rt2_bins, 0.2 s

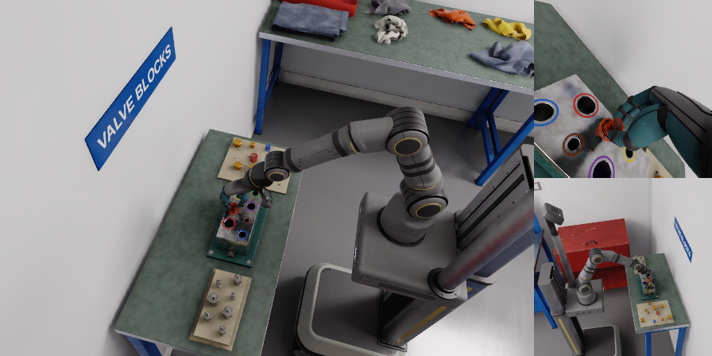R 556 100 110, 0 0 -100, 99 10 0, 14, tips 13 25 104, 20 52 105, 6 52 105. Base. Camera 391 686 1018, 8 -62 -78, -97 -24 9

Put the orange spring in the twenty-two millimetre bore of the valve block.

0 128 128 125 128 128 128 253 128 128 128 128 128 128 128 128 128 128 128 128
